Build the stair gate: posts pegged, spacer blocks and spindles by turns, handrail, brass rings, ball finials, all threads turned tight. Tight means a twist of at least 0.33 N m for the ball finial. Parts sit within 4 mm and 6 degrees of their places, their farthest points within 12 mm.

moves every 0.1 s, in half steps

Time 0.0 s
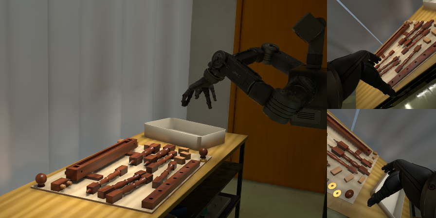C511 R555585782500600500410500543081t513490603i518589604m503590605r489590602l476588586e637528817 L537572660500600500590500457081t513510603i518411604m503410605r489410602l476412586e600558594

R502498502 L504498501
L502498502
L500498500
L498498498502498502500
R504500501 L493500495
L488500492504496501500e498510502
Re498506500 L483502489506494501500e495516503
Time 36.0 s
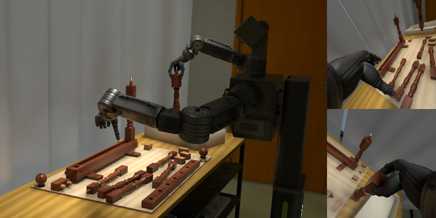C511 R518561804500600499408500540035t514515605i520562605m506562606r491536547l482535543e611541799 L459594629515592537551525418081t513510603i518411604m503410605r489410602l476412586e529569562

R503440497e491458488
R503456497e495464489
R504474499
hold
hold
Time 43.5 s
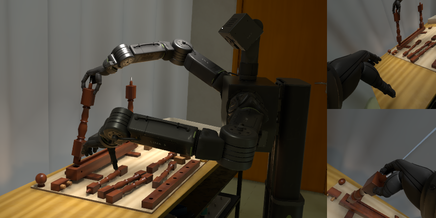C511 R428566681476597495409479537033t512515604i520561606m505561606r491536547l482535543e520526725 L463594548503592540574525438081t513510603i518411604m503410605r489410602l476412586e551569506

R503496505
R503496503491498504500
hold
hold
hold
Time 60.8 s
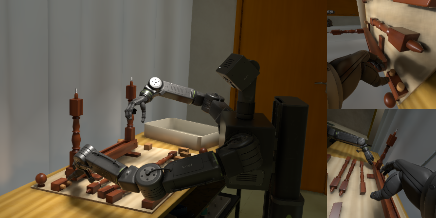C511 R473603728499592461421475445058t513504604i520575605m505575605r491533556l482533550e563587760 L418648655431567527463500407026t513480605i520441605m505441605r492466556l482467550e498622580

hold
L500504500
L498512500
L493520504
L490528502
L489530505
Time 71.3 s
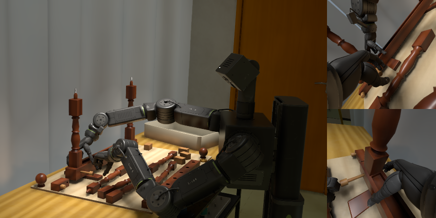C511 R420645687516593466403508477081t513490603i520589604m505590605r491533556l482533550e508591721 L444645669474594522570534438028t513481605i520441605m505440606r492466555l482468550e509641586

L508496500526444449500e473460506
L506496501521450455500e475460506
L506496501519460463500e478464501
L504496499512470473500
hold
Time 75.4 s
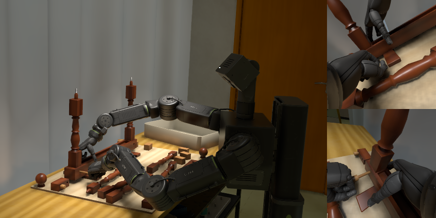C511 R424645686515593467402508479081t513490603i515604597m502597603r491533556l482533550e511587725 L438658673491595531593519468000t529445586i517465554m504468549r492468550l482469546e504634589

Ri505478510m503489503 L464500512m500498504e482458531
Ri506474511m504487503 L464500512m500497506e481454533
Ri507470512m504485503 L463500510m500497507e481454537
Ri507467512m505483503 L463500510m500496508e486454538
R521502485i507466512m505481503 L469500507m500496509e487458536
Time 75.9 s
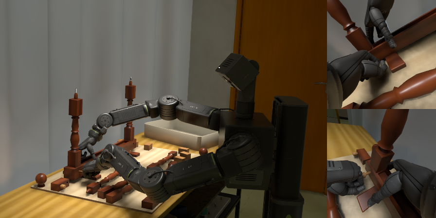C511 R423645686514593466402508481081t513490603i514602597m502597603r491533556l482533550e511587725 L432658675490595531593520469000t529445586i517465554m504469548r492468550l482469546e502628592

R527502484i508467511m505481503 L477498505e488462531
R527502484m505481503 L484498503m500496509e491468524
R523502485i508468510m505480502 L494496499m500495509e491474514
R512502487m505479502 L512498491496502493500e490480492
R502502491i508467510m506477502 L533498483m500494509e492492473
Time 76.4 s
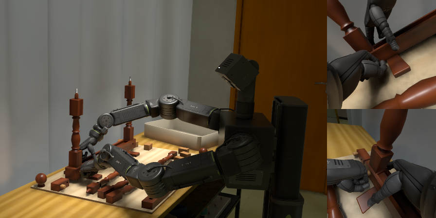C511 R424645686514593466402508481081t513490603i516601598m503596604r491533556l482533550e511586726 L430658676489594531593521469000t529445586i517465554m504468550r492468550l482469546e500625592

R491502496i508468510m505477502 L540498479m500494509
R485502499i507472507 L537498480m500494508
R488502501 L524496487
Ri502485503m500497500 Lm500496505
Ri501491501m498510500 Lm500498503
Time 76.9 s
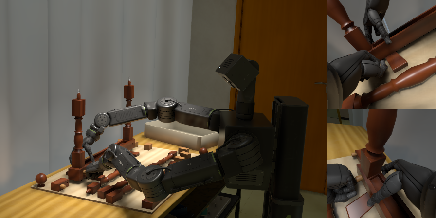C511 R421645687515593467403508478073t513490603i526577607m509573606r491533556l482533550e509589722 L437658673492595530593518468000t529445586i517465554m504462559r492468550l482469546e500626587

Ri500496501m497515499 Lm501499502
Ri498498501m497514499 Lm501500500
Ri498500500 Lm501501499
R506494501t500505501i494505499m499493499 L505486495
R508480508t500511501i495508498m500489500e504486501 L515466493m500501499
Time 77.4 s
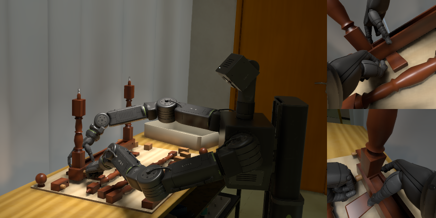C511 R421645687515593467403508478079t513491604i524578607m506587605r491533556l482533550e509590722 L437658673493595530593517468000t529445586i517465554m505463559r492468550l482469546e500625587

R510462518t500515501i496509498m500489500 L534440486m499502498
R514444528t500513500m500489500 L555414480m499502497
R535442529t500498500m500488500 L565402461500502500500m499502497
R570448522m500488500 L564404437502504500500m500502497e493476422
R607460511m500488500 L553416406502508500500m500501497e500478398
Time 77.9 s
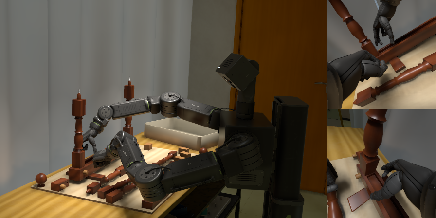C511 R425637691515593467403508477065t513500605i520587605m505568605r491533556l482533550e514583728 L445643668493595530593517468000t529445586i517465554m504465556r492468550l482469546e498622578

R634466504t500514500i499495502m500498499r500500499l501500499 L542434382502510500500m500501498e511484381
R632472484507494505500t500502500i500498500m500498500r500501500l501500500e586458577 L530446366502512500500e521486373
R607480456521482514500t500505500i500493500m500497500e559470546 L525454360502514500500e533486370
R561490425539470526500t500505499i500492499e513472501 L520456356502514500500e541482370
R513500399553458538500t500509500e467468454 L520458356502514502500e550480374
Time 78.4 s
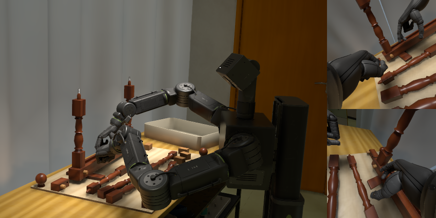C511 R447632688511597477404504472051t513506605i520578606m505560605r491534556l482533550e528574741 L452631644495595532590518461000t529445586i517465554m504466554r492468550l482469546e502619553

R476508380563450546500t500510500i500492499e435472420 L519458355502514502500
R458512374566448549500t500510500i500489500e423478398 L520458356502514500500
R450516374566446551500t500503500i500488500e422482386 L520458356502514500500
R445516379566444551500t500504500i500488500 L520456358504512499500
R441516388566442549500t501509498i500496500m500495499r500500499 L520456358504512501500
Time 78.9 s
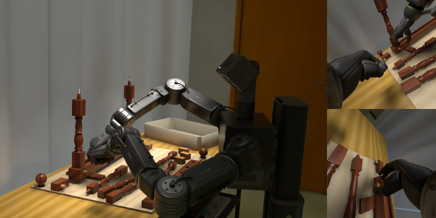C511 R438634666480596520420496440032t513517605i520563605m505559605r491534556l482533550e515569723 L455623615497594534586520453000t529445586i517465554m504466554r492468550l482469546e515614530

R435516398566440549500t502527492i499490498m499488496r500500498l500500498 L520456358504512501500
R425516410566438547500t500502500i500498500m500499500r500499500l500499500e449534397 L520456358502514502500
R417514420564436548500t499493501m500505501e455544405 L520456358502514500500
R418526436556440541500t499486503r500500501l500500501e461564427 L521456360502514500500
R432544451547450535500e466582446 L519456361502514502500
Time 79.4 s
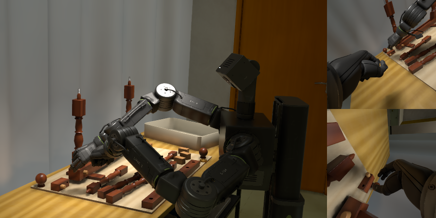C511 R422637648440569541452509413024t513522604i520558605m505558605r492533555l482532550e504574702 L458615587500593537582521447000t529445586i517465554m504466554r492468550l482469546e531608515

R452562469532464524500e473594469 L521456360502514502500
R475568487519480514500e481594490 L521456360502514502500
R489558496e490578500 L520456367502512502500
Re494550501 L518460375502512502500
R501518504 L517464392502510500500
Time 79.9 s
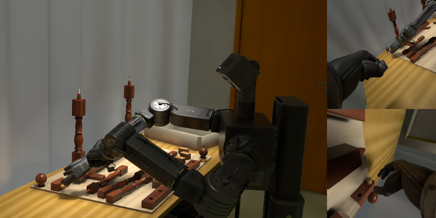C511 R415648644427556539465519408027t513519604i520559605m505559605r492534555l482533550e501589699 L461607560502592538577523440000t529445586i517465554m504466554r492468550l482469546e542603509

L515472411502508500500
L511478436502506500500
L506488464
hold
hold
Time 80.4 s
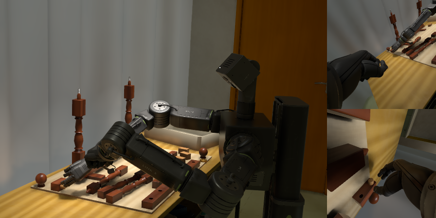C511 R415649644427556539465518408027t513519604i520559605m505559605r492534555l482533550e501590700 L463603547504592540574524437000t529445586i517465554m504466554r492468550l482469546e543602508

hold
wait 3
R501498504 L503498505
hold
hold
R503498503
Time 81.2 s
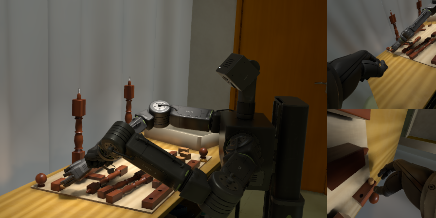C511 R415649645427556539465518408027t513519604i520559605m505559605r492534555l482533550e501590700 L463603548504592540574524437000t529445586i517465554m504466554r492468550l482469546e543602508

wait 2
R497504505498500500500
R493510508
R488520511498502500500
R488526511
R488530509498500500500
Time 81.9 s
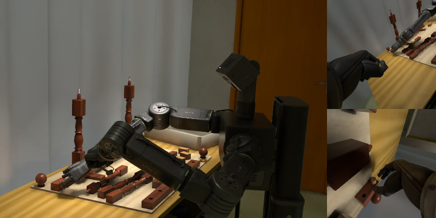C511 R413651646427556539464518408027t513519604i520559605m505559605r492534555l482533550e501593699 L463603548504592540574524437000t529445586i517465554m504466554r492468550l482469546e543602508

R490528508
R493520508
hold
hold
hold
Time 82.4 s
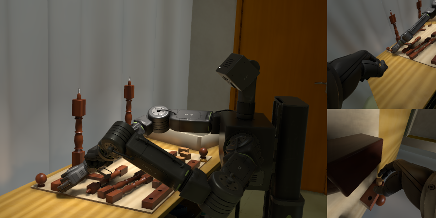C511 R411655647427557539464517408027t513519604i520559605m505559605r492534555l482533550e500596699 L463603548504592540574524437000t529445586i517465554m504466554r492468550l482469546e543602508

hold
Rt500505500i500495500m500496500
hold
Ri500495500m500495500
Rt500503500i500495500m500495500
Rt500503500i500495500m500501500
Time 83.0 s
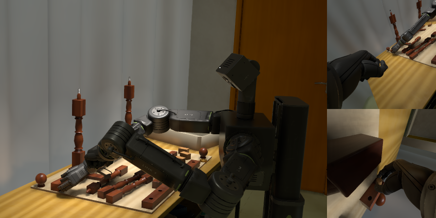C511 R411655647427557539464517408016t513525604i520552606m505555606r492534555l482533550e500596699 L463603548504592540574524437000t529445586i517465554m504466554r492468550l482469546e543602508

Ri500494500m500501500
Rt500503501
Rt500502500i500498499m500497500
Rt501506498i499496498m500495498r500500498l500500498
hold
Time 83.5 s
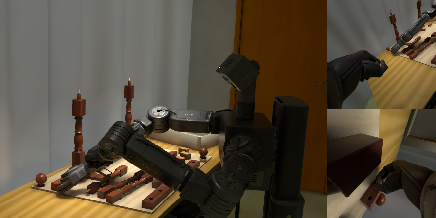C511 R411655647427557539464517408013t513527604i520550605m505555606r492534554l482533549e500596699 L463603548504592540574524437000t529445586i517465554m504466554r492468550l482469546e543602508

Rt501507498i499494499m500493498r500500497l501500498
Ri499494498l501500498
Rt501508498i499493498r500500498 L503498503
Rt501509498m499493498r500500498l500500498
Rt501510497r500500498l500500498
Rr500500498
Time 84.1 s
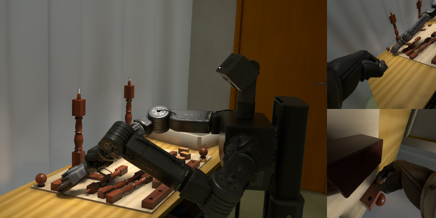C511 R411655646427557539465517408012t513528604i520549606m505555606r492534551l482533546e500596699 L463603548504592540574524437000t529445586i517465554m504466554r492468550l482469546e543602508

R504498501r500500498l500501498
R525498494m500492497r500500498
R548498485
R565498478t502507498m500496499r500501499l500501499
R563494478t501506498m500498499e503492516
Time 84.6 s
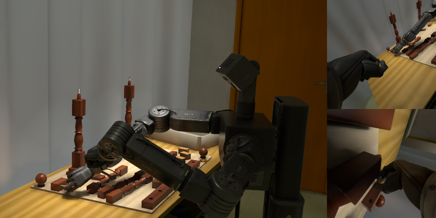C511 R418655644427556539464517408010t513528604i520549606m505552605r492534548l482535544e501596701 L463603548504592540574524437000t529445586i517465554m504466554r492468550l482469546e543602508

R544474484
R529450492r500501500
R533422491t502507498i499495498
R550410487
R577428477e509446514
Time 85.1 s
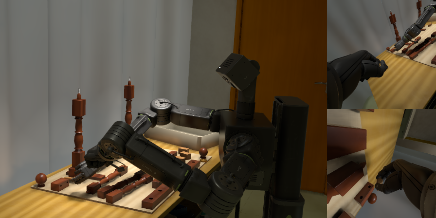C511 R426644641427556539464517408011t513527604i521548605m505552605r492535548l482535543e502588705 L463603548504592540574524437000t529445586i517465554m504466554r492468550l482469546e543602508

R592456472t502509497i498494498m500497499r499501499e509460512
R590482472t502510497
R577492477
R552498485i499493498
R527498494
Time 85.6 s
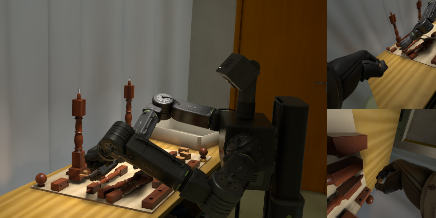C511 R441640636427556539464517408010t513528604i520548606m505552605r491536547l482535543e503583707 L463603548504592540574524437000t529445586i517465554m504466554r492468550l482469546e543602508

Rt501506498i499494498m500498499
hold
hold
Ri499496499m500499500 B500499499
L502498502 B498494491
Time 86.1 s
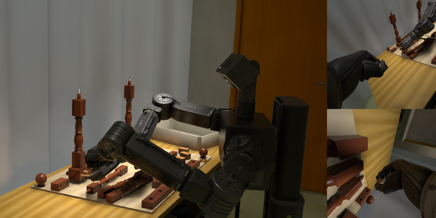C511 R441640636427556539464517408010t513527604i520548606m505552605r491536547l482535543e503583707 L463603548504592540574524437000t529445586i517465554m504466554r492468550l482469546e543602509

B494483475
B490471458
B487462444
B484456435
B483454432
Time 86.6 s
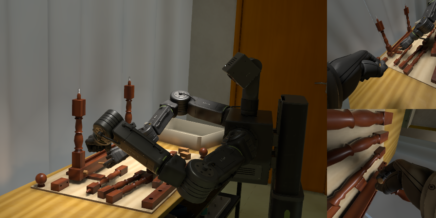C511 R452640681436557551448517416010t513528604i520548606m505552605r491536547l482535543e523583735 L458603591511592538561524425000t529445586i517465554m504466554r492468550l482469546e531602532

Rt500506499i499495498m500498499r500500501l500500501 B484456435
B486462443
B489470455
B494482472
B498492487
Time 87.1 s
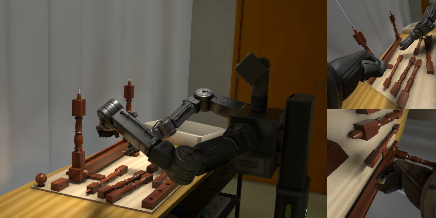C511 R470640719445557561435516426010t513527604i520548605m505552605r491536549l481535544e551583762 L460602629517592535548524416000t529445586i517465554m504466554r492468550l482469546e522602562

B502492487
B506482473
B509469455
B511459442
B511454434
